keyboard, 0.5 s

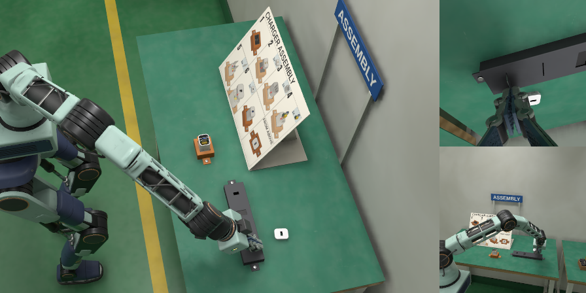R 158 1455 593, 52 84 12, -22 -1 98, 0. Base. Camera 1508, 3 85 53, 100 -4 0

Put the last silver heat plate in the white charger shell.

> a12 r32 w29
